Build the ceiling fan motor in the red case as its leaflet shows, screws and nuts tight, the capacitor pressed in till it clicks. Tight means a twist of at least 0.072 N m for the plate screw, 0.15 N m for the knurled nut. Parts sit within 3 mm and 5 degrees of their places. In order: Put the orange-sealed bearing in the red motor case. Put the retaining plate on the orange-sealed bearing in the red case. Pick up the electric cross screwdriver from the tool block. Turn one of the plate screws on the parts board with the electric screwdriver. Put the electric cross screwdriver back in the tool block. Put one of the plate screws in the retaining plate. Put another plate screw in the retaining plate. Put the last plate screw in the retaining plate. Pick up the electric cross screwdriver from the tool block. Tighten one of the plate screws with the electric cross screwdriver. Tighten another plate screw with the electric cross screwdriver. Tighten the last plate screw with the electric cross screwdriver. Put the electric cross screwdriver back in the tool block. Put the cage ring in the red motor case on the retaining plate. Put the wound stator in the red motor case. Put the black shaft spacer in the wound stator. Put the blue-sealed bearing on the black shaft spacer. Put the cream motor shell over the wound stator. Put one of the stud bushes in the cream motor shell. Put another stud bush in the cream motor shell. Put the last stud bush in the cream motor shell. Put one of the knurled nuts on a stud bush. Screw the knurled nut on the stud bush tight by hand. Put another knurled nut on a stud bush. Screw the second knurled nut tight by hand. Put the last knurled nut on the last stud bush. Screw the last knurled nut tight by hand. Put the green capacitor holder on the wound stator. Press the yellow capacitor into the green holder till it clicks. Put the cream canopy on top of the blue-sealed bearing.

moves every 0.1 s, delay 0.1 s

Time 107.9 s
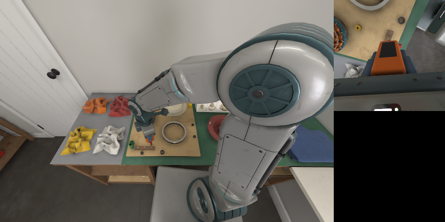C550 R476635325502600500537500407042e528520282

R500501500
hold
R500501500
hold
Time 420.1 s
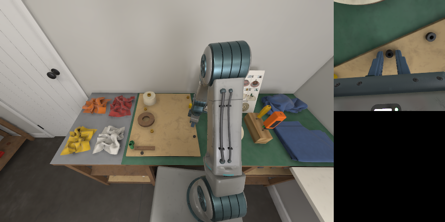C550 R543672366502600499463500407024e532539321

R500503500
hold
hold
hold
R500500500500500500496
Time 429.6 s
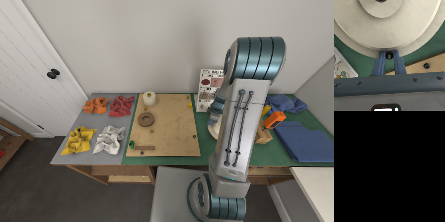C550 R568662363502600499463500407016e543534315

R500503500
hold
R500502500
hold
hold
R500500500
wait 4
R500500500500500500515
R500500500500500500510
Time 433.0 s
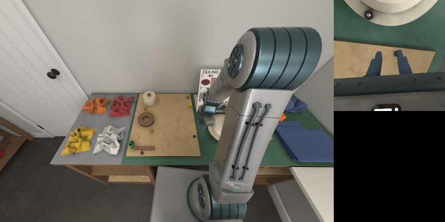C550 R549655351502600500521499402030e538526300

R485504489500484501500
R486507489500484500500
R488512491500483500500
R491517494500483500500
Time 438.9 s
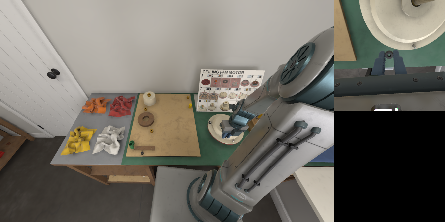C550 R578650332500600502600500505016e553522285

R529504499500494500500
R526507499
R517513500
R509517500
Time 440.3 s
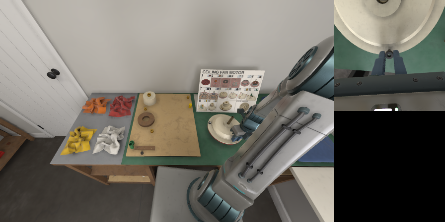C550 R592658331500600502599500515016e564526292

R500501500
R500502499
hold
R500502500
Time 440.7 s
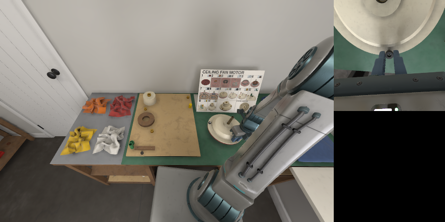C550 R592659331500600502599500515016e564527293

hold
R500502500
R500502500
hold
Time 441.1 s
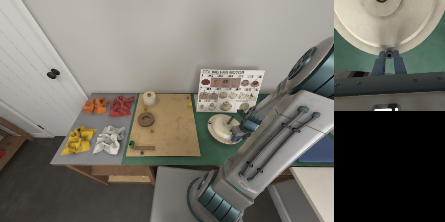C550 R592660331500600502599500515016e565527293

R500501500
R500502500
R500502500
R500502500
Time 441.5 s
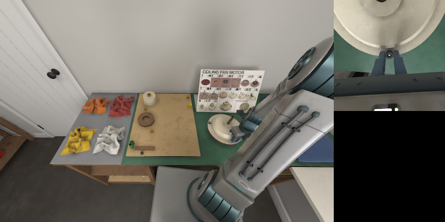C550 R592660331500600502599500515016e565527294

R500502500
R500502500
R500502500
hold
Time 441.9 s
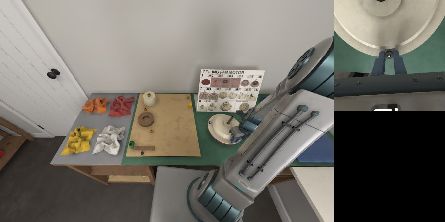C550 R592661331500600502599500515016e565528294

R500501500
R500502500
hold
R500502500
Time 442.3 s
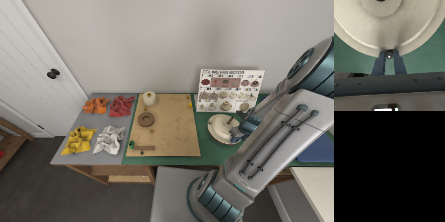C550 R592662331500600502599500515016e566528295

hold
R500502500
hold
R500502500
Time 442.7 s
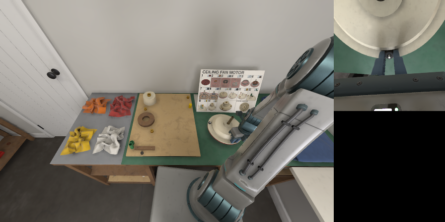C550 R592663331500600502599500515016e566528295

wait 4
R500502501
hold
R501502500
R501502499
R500501499
R499501499
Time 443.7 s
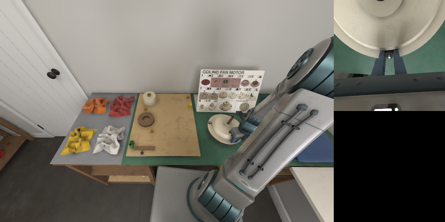C550 R593663331500600502599500515016e567528295

R499502500
R498502500
R498502501
R499501502
R500502502
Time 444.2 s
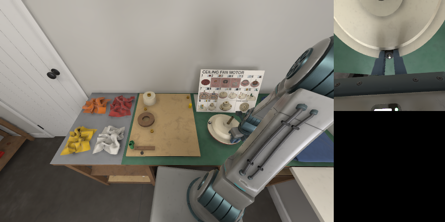C550 R592663331500600502599499514016e566528295

R500502503
hold
R501501502
R502501502
R502502502
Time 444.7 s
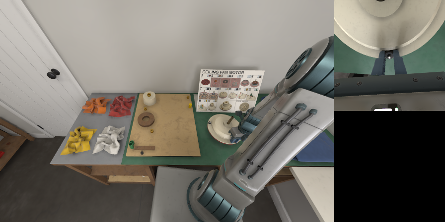C550 R592663332500600501599500514016e566528296

R502502501
hold
R502501500
R501501499
hold
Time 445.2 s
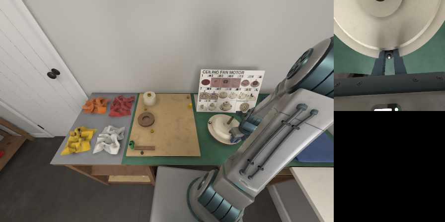C550 R593663331500600501599500515016e567529295

R499502500
hold
R498502499
R497502500
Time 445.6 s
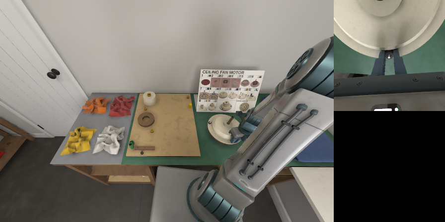C550 R593663331500600502599500515016e566528295

R498501501
R499501502
R499502502
R500502503
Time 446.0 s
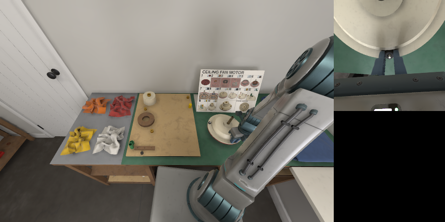C550 R592663331500600501599500514016e566528296

hold
R501501502
hold
hold
R500502501
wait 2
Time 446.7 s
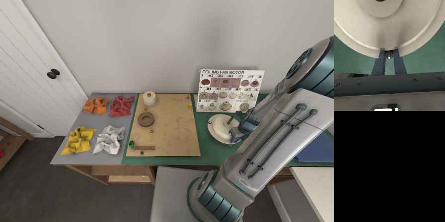C550 R592663332500600501599500514016e566529296

R500502501500501500500
R500501501500502500500
R500501501500501500500
R500502501501498500500
R500502500501496500500
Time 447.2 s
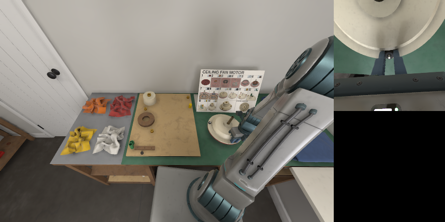C550 R592663331500600501599500513016e566528296

R500502501
R500501501500501500500
R500501501500504500500
hold
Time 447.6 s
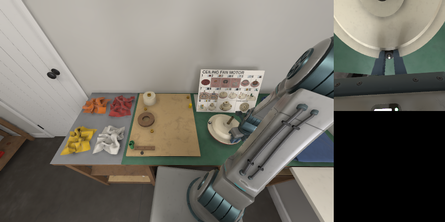C550 R592663331500600502599500516016e566528295

R500502501500499500500
R500502501500496500500
hold
R501502500500500500500
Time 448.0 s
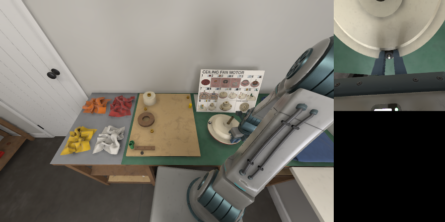C550 R592663332500600502599500515016e566528296

R501501500500503500500
R501501500500503500500
R500502500500500500500
R501502500500497500500
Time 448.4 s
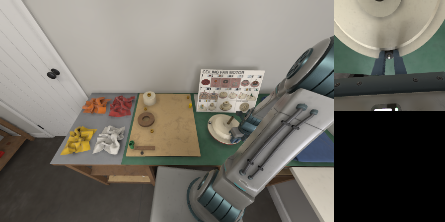C550 R593663331500600502599500513016e566528295

R500502499500497500500
R500501499500500500500
R499502499500503500500
R499502500500503500500
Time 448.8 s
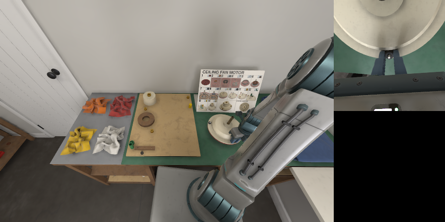C550 R592663331500600502599500516016e566528295

R499501500500501500500
R498501500500498500500
R498502501500496500500
R500502501500498500500
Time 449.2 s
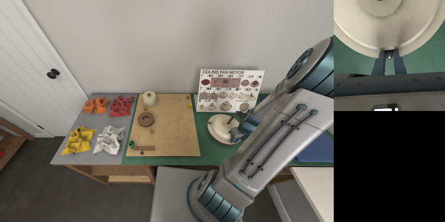C550 R592663331500600502599499514016e566528295

R500502501500502500500
R500501502500504500500
R500502502
R501502502500498500500
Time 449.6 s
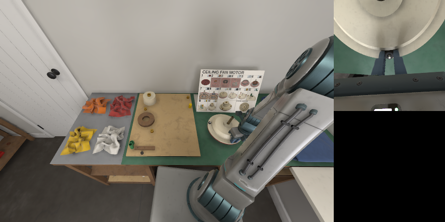C550 R592663332501600502599499513016e566528296

R502501502500496500500
R502501501
R502502501501501500500
R502502500501504500500
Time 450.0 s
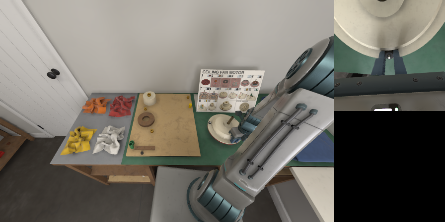C550 R592663332500600501599500516016e567529296

hold
R501501500500499500500
R501501499500496500500
R500501499
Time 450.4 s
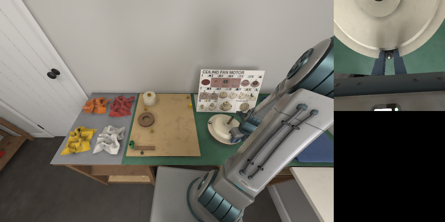C550 R593663331500600502599500514016e567528295

R500502499500501499500
R499502499500503500500
R498502499500503500500
R498501500499500500500
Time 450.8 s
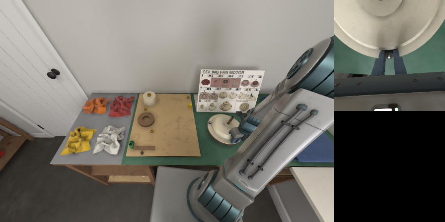C550 R593663331501600502599499514016e566528295

R498501500499497500500
R499502501500497500500
hold
R500502501500502501500
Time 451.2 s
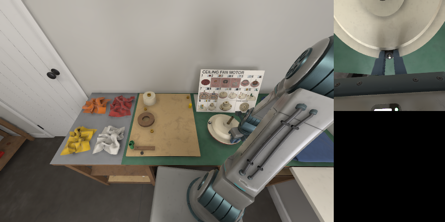C550 R592663331501600502599499516016e566528295

R500501501500504501500
R501501501500502500500
R500502501500498500500
R500502500500496500500
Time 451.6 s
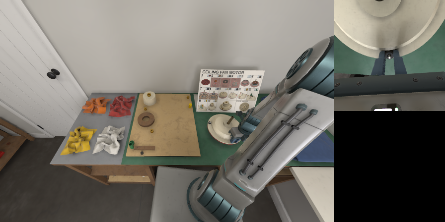C550 R592663331500600502599500513016e566528296

R501502500500498500500
R501501501500502500500
R500501500500504500500
R500502500
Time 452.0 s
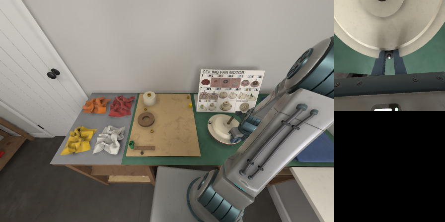C550 R592663331500600502599500515016e567528296

R501502500500499500500
R501501500500496500500
R500501499
R500502499500501500500
